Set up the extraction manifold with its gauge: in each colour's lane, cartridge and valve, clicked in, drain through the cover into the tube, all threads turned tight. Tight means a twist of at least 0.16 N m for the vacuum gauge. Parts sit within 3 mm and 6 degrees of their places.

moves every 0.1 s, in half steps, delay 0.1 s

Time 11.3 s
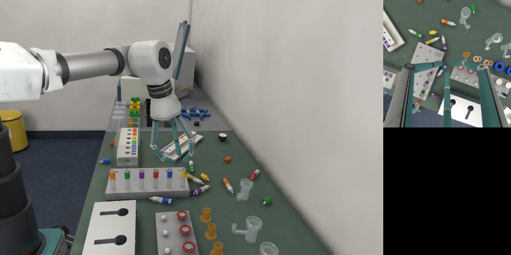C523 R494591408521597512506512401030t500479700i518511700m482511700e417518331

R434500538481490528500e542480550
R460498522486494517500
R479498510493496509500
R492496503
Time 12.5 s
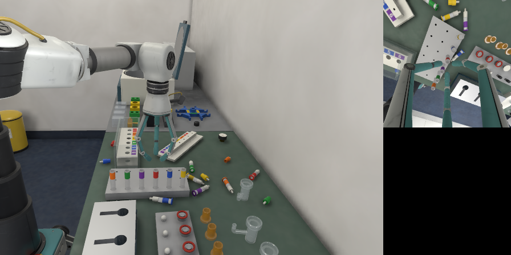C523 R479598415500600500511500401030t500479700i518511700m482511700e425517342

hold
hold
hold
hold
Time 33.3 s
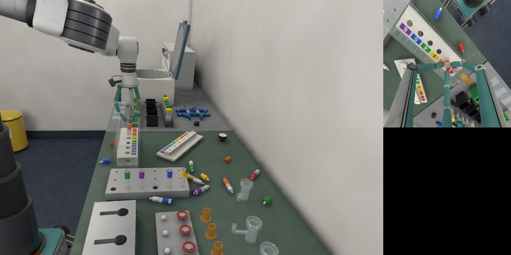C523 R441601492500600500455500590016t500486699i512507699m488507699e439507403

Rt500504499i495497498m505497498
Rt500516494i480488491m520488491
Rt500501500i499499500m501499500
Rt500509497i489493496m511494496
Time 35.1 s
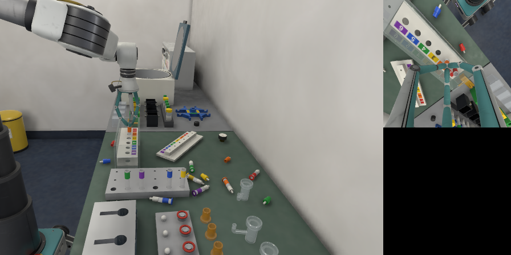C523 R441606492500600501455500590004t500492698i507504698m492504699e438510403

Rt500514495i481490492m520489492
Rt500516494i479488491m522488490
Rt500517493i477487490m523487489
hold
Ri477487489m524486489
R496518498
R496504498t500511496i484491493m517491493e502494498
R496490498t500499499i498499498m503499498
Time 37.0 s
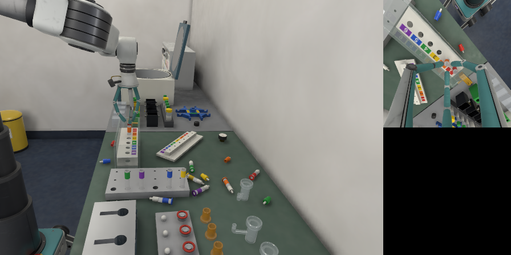C523 R441601492500600500455500590023t500482700i516509700m484509700e439507403

R520472474500536500500
R530484461500554500500
R543494444500576500500
R554496433500594500500e504506436
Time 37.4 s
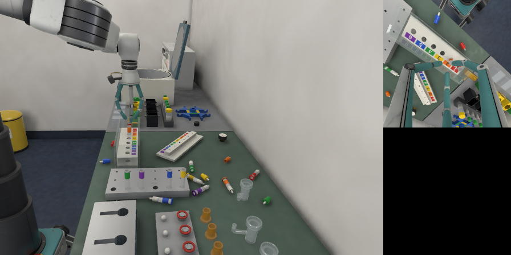C523 R444597488500600500473500596030t500478700i518511700m481511700e440506398

R561496423500606500500e502504430
R566494420498612500500
R568496418498616500500
R568496418500618500500
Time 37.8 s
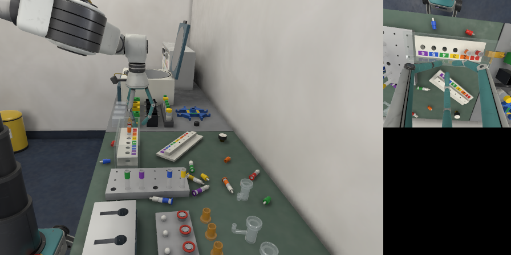C523 R453597477500600500523500597031t500478700i519511700m481511700e440507386

R568496418500618500500e492510433
R568496418500616500500e492504437
R568494418498616500500
R568496418498616500500
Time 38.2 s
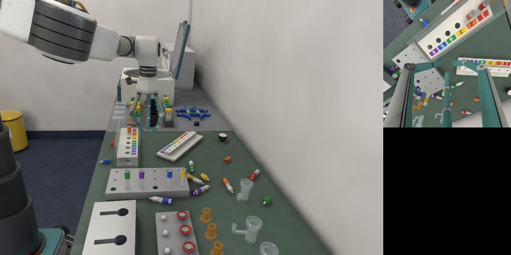C523 R467596460500600501586500551031t500478700i519511700m481511700e439508374

R568496418498616500500
R568496416498616500500
R566494418500616498500e488506457
R568494418500616498500e490500461
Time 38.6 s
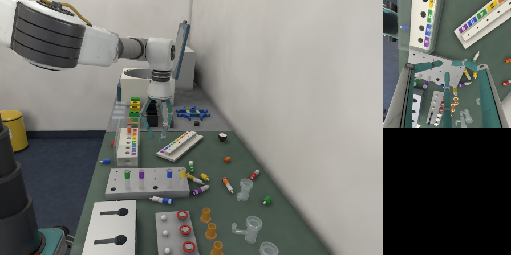C523 R477596448499600500600501493031t500478700i519511700m481511700e437510365

R568494418500616498500e491500467
R566496420500616500500e492504475
R561496423498608500500e492504479
R555498431498596500500e495504488
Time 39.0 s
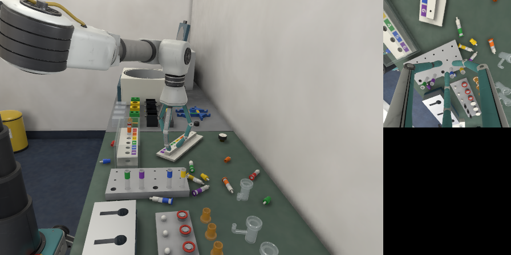C523 R491595431500600501565501424031t500478700i519511700m481511700e435510359

R543506444498578500500
R532518459500560498500
R518532476500536498500
R509540489498518498500
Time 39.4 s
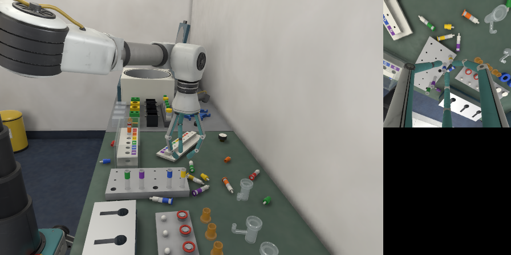C523 R500597420499600500519500402031t500478700i519511700m481511700e434512357

R502530500
hold
R498502502500500500500
hold
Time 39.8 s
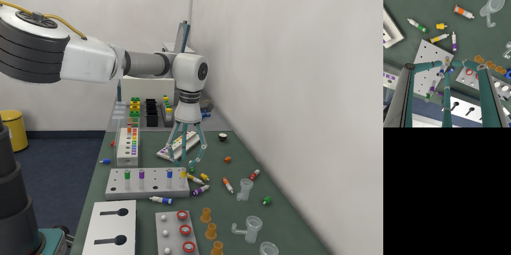C523 R501602419500600500511500401031t500478700i519511700m481511700e433514358

hold
hold
hold
R496512502
R496528502
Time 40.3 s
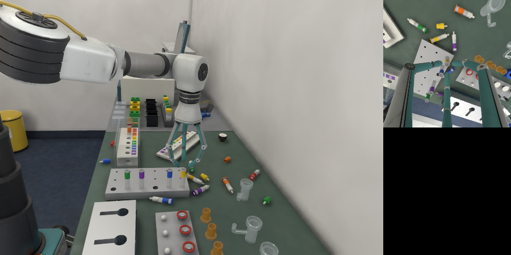C523 R501602419500600500511500401031t500478700i519511700m481511700e433514358

R496540504
R498536504500500498500
R498524504
hold
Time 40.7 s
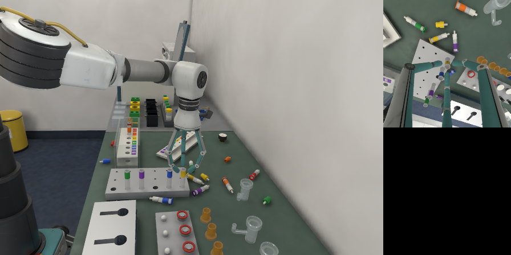C523 R501607419499600500511500401031t500478700i519511700m481511700e433517360

hold
Rt500504500i497498500m503498500
Rt500510500i492495500m508495500
Rt500502499i498498499m502498499
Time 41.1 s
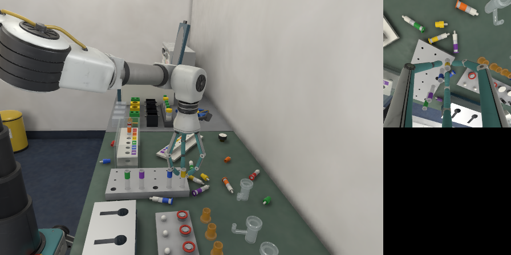C523 R501610419500600500511500401029t500479700i518511700m482510700e432518360

Rt500508497i490494496m510494496
Rt500503500i497499500m503499500
Ri498499501m502499501
Rt500503499i494496498m506497498
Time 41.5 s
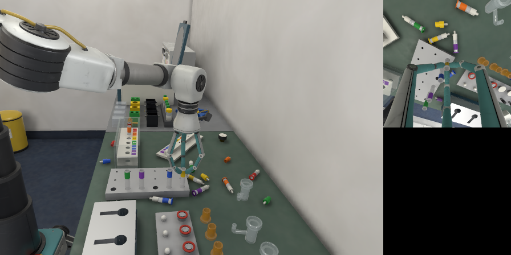C523 R501610419500600500511500401013t500487699i511507698m489506698e432518360

Rt500512494i483489491m517489491
Rt500520491i473484486m527484486
Rt500520491i475486487m525485487
Ri476487488
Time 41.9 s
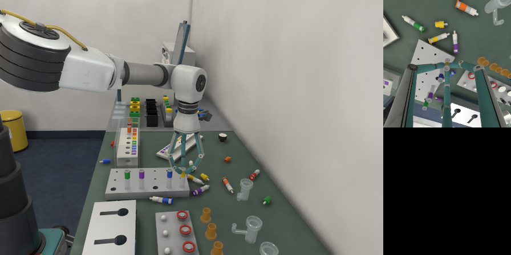C523 R501610419500600500511500401010t500487698i510505698m490506698e432518360

hold
Rt500518493m524483487
hold
hold
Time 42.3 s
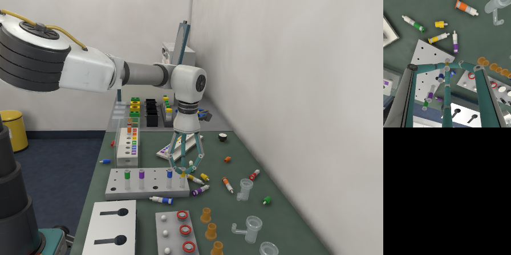C523 R501610419500600500511500401010t500489697i509505698m491506698e432518360

hold
hold
R498496502
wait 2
R498474502
R498448502e507474489
R498412502e510458481
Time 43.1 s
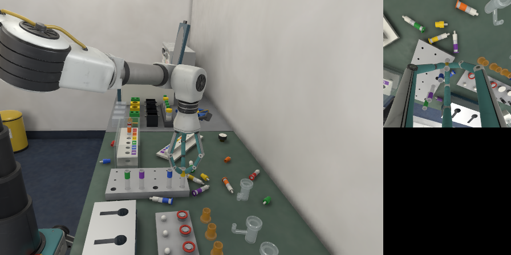C523 R501609419500600500511500401010t500488697i509505697m491506698e432518360

R496388502e512448479
R491366507500494500500i476487488m524482487e512440479
R485356515500482500500e512436481
R471366530500460500500
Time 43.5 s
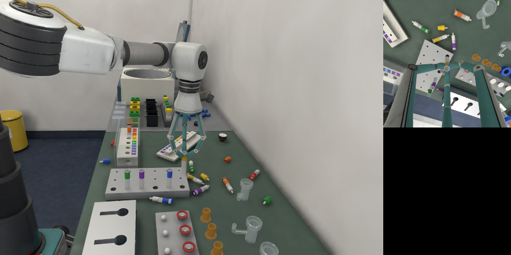C523 R501592419501600500512500401010t500488697i509505697m490506698e434510355

R458390544498438502500
R442424563498416502500
R431452576498400502500
R424476581498388500500e510484521
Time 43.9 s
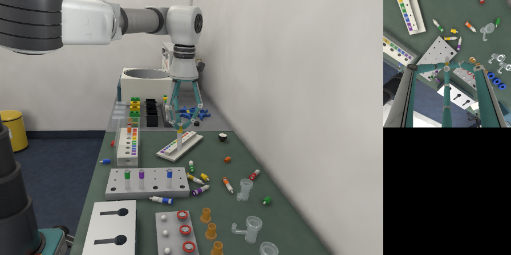C523 R495572425501600500543500410010t500488697i509505697m490505698e436501354

R422490581500384500500
R422496583500382500500
R420498583500382502500
R420498585498382500500
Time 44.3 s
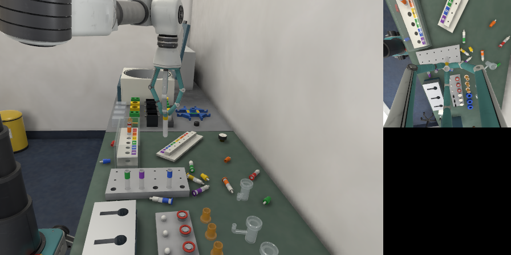C523 R482569439501600500590499457010t500488697i509505697m490505698e438499359

R420498583498384500500e512492543
R420498583498384500500
R422496583500384502500
R422498585500382502500
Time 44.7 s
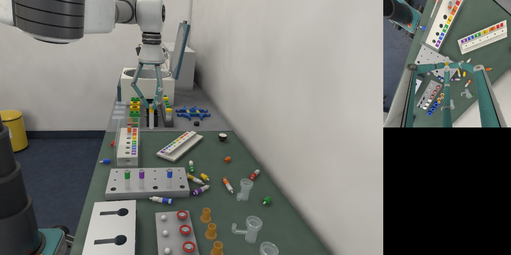C523 R469569454502600500596499526010t500488697i509505697m490505698e440498367

R422498583500382500500
R422500583498382500500i477488489m525482486e508490563
R422502579498386500500
R429514574498396500500
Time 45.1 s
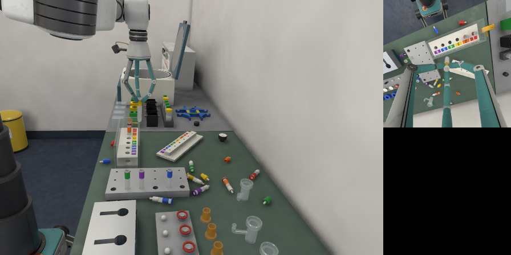C523 R455569468501600500556499583010t500488697i509505697m490505698e441497378

R438530565498410500500
R453552548500432500500
R467568535500452500500
R480580520500470500500
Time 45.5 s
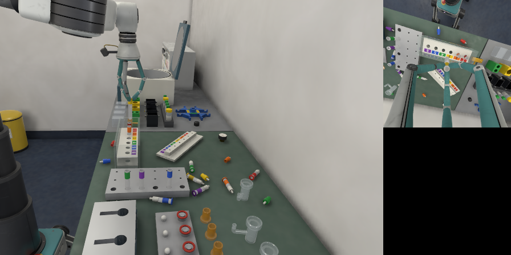C523 R445574480502600500503500600010t500488697i508505697m490505698e442498388

R489582511
R493574505
R496560502500498498500e494528503
R498536502e496516500
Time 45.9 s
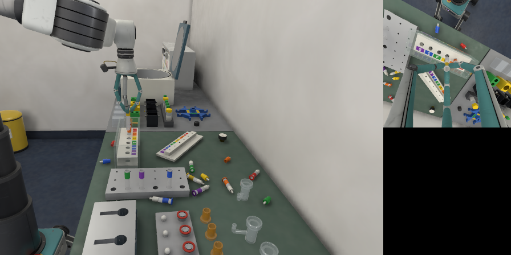C523 R442588482501600500489501599010t500488697i508505697m490505698e440506391

R498518502e498506498
R498504502e500500498
hold
hold
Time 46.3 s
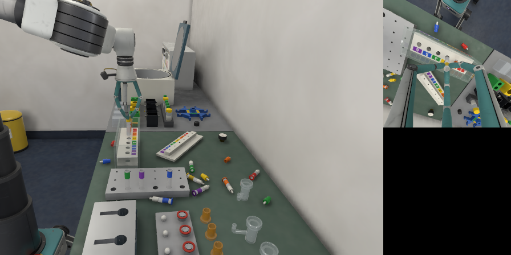C523 R442593482502600500489501599010t500488697i508505697m490505698e440508392

hold
Rt500518494i477487490m525481486
hold
hold
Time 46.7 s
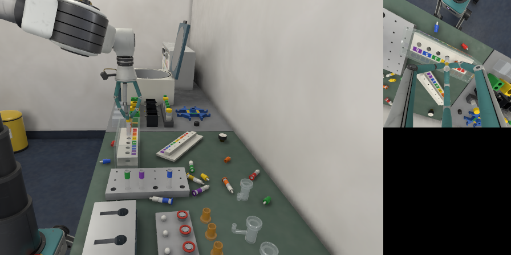C523 R442593482502600500489501599010t500488698i508505697m490505698e440507392

hold
R498510502t499522491i475485487m530481483
R498520502t499523491
R498532502t499523491m531481483
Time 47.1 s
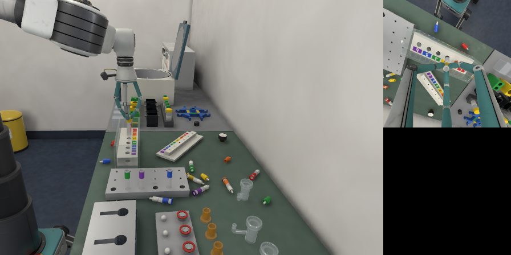C523 R442593482502600500489501599010t500487698i508505697m489504698e440508392

R498536502t499523491i475485487
R498542502
R498546502
R498554502
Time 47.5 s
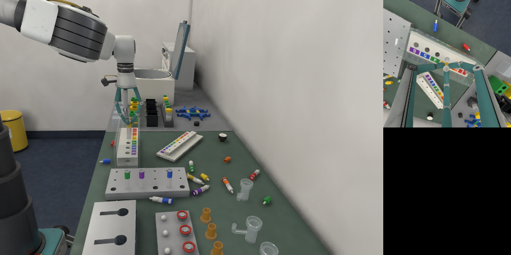C523 R442600482503600500489501599009t500487698i508504697m490504698e439511392

R498556502
R498554502
R496550500
R496536500
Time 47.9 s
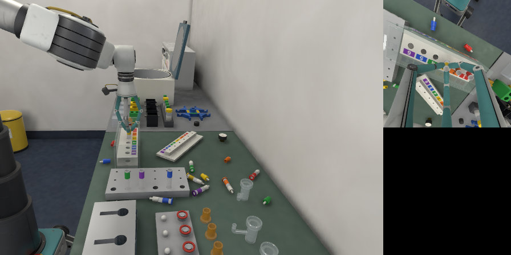C523 R442608482502600500489501599009t500487698i508504697m489504698e437515393

Rt499517494i481488491m524485488
R498504500t500506498i494496498m508495497
R498494500t500499500i501500501m500500501
R498492500t500499500i502501500m499500500
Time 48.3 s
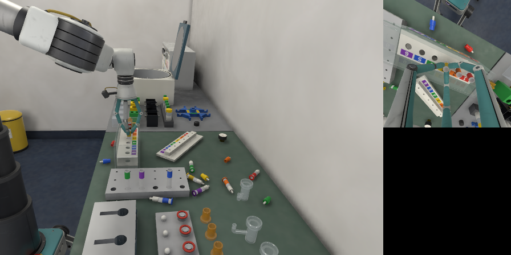C523 R442610482503600500489501599011t500486698i508505697m489504698e437517394

Rt500499500i501501500m499500500
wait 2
Rm501499499
hold
Rm502499499
R498494502
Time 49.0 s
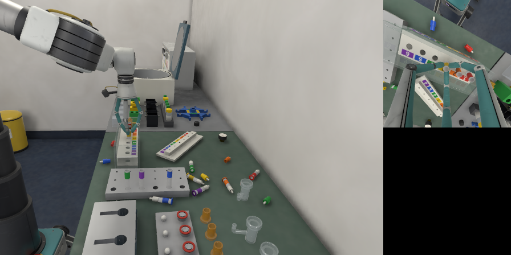C523 R442609482502600500489501599015t500485698i509506698m487505698e437517393

R498476500
R498458498500504500500t500498500i502501500m499501500
R501448484500514500500t500495500i507504501m496504500e510472477
R507452467500530500500t500495501i507504502m495505501e510476461
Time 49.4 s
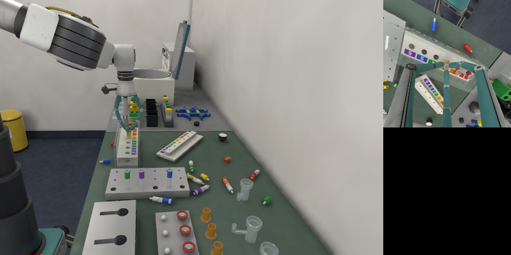C523 R442605482502600500490500599016t500483698i511506698m487506698e437515392

R511466441500550502500i506503501e504488436
R515478419502570502500m498502501e498502415
R521486398502588502500i502501500e490510395
R523488384502600500500e482512384
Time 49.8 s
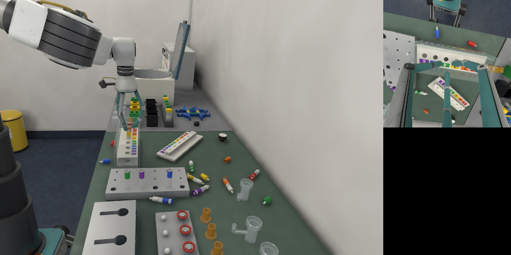C523 R444600473502600500515500599028t500479699i518510699m482510699e438513383

R523490376500606500500e475510379
R526488374500608500500e469508381
R526488374500610502500e462506384
R526488374500610502500e456504386
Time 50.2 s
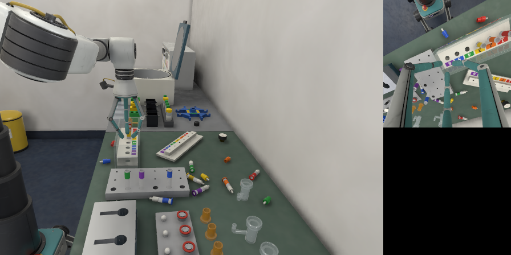C523 R449598452502600500570499572029t500479699i518511699m482511699e434514362

R526488374500610502500e452500389
R525488376500608502500e449496395
R522490386500602500500e450492407
R519492399500590500500
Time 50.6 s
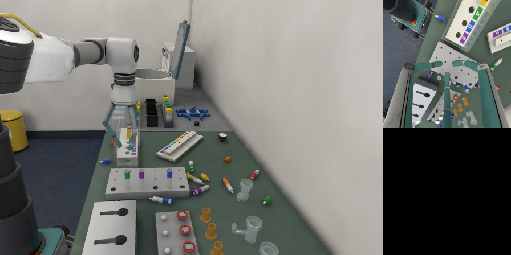C523 R454596427500600500600500506029t500479699i518511699m482511699e426515342

R515504421498572500500
R512518439498554500500
R507532465498534500500
R501538484
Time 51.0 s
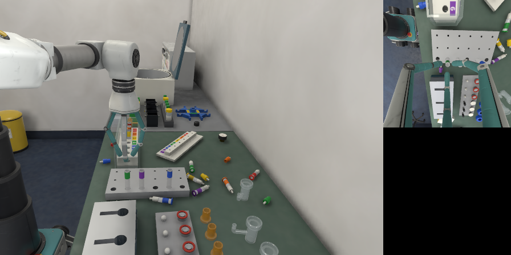C523 R457598413500600500593500464029t500479699i518511699m482511699e419514331

R500528496500506500500
R498514502
hold
hold
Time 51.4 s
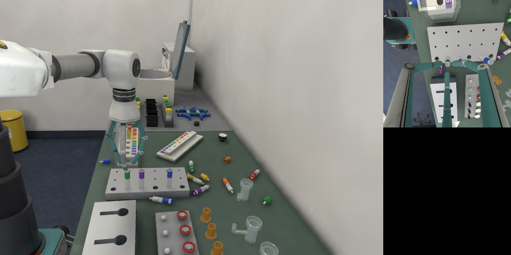C523 R457602412500600500592500460029t500479699i518511699m482511699e418517330

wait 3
R498514502
R500528502
R498540502
R500538502
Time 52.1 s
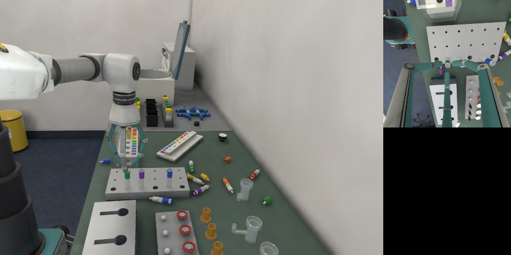C523 R458605412500600500592500460029t500479699i518511699m482511699e417518331

R498526502500498500500
hold
hold
Rt500502500i499499500m502499500
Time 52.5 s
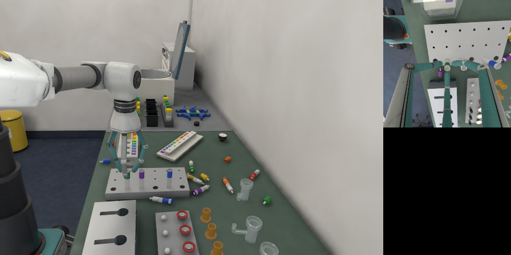C523 R458610412500600500592500460029t500479699i518511699m482511699e417520332

Rt500508500i494496500m507496500
Rt500511500i491495500m510494500
Rt500501500i499500500m501499500
Rt500506498i492496497m508495497
Rt500514495i482490493m518489492
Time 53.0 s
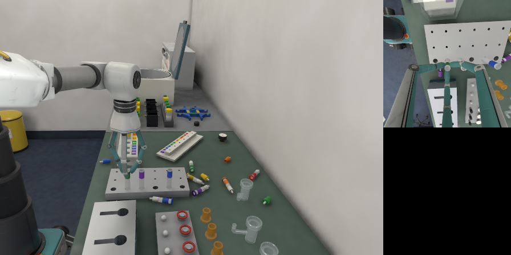C523 R458610412500600500592500461015t500487699i513507699m489507700e417520332

Rt500523491i472484487m528484486
Ri472484487m528484486
Rm528485486
hold
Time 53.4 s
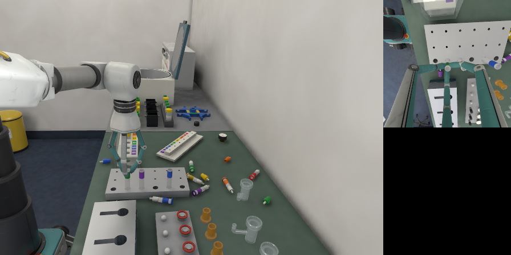C523 R458610412500600500592500460010t500490698i511506698m490505698e417520332

hold
R498474502
R498448504
R497412506e509460487
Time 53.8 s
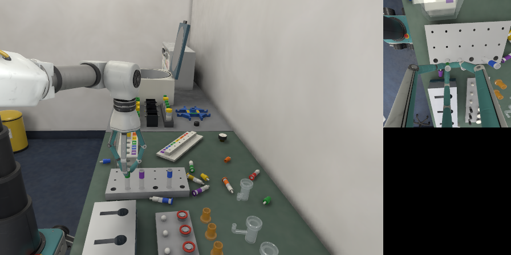C523 R458608412500600500592500461009t500490698i511506698m490505698e417520331

R495390514e517448491
R488386539e527456511
R482398571t500519493m529486486e539470538
R474426610e552490571
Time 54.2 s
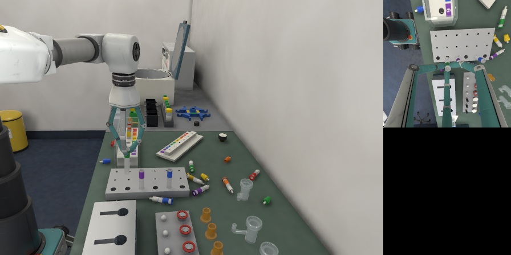C523 R457591415500600500592500461009t500491698i511506698m490505698e420513331

R470450636498500500500e559502600
R464466651i471485486e560510618
R462472657e553512627
R462474655e544510631
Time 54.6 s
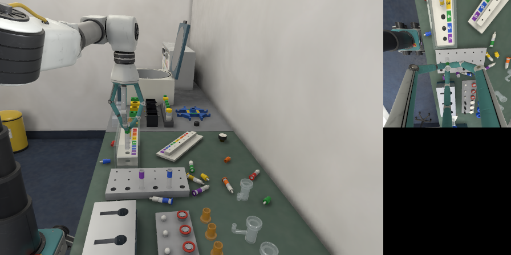C523 R452582438500600499592500460009t500491698i511506698m491506698e430512347

R462478651e536504632
R465492637502500498500
R471510618
R478538582
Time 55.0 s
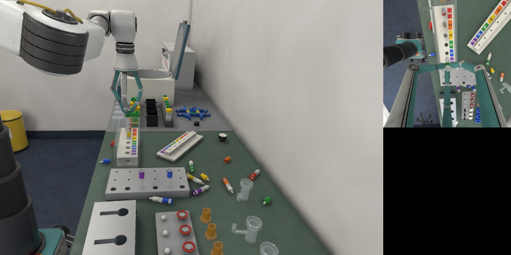C523 R446579463500600499592499460009t500491698i511507698m491506698e437513371

R485560551
R492568523
R495562508
R498538502
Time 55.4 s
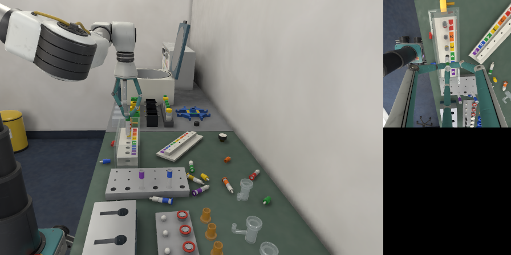C523 R444589472500600500592500460009t500491698i511507698m491506698e436519381

R498518500t500518493i470486486m529486486
hold
hold
hold
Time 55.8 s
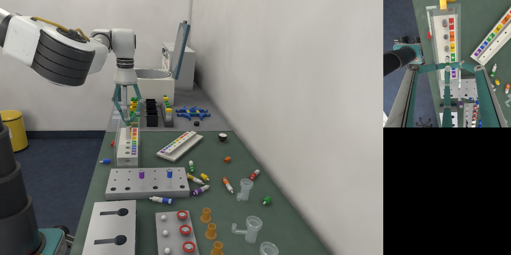C523 R444593472501600500592499460009t500491698i510507698m490506698e435521381

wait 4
R498508504498502496500t500520492i467483483m534484483
R498518504497502494500t500521491i466483482m534484482
R496526504m535484482e499504508
R496526504
